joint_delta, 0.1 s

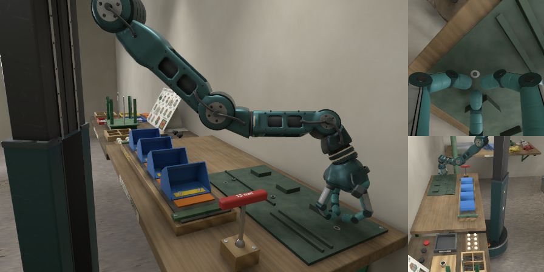R joints 8 42 51 -25 -61 -138, 647 -117 885, 0 0 -100, -73 69 0, 15, tips 0 -16 136, 14 8 136, -14 8 137. Torso joints 730. Base. Camera 295 -701 1242, 1 97 -26, 100 0 4

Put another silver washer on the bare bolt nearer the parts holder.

R501505479496515507501t500500500i500500500m500500500 B500500500
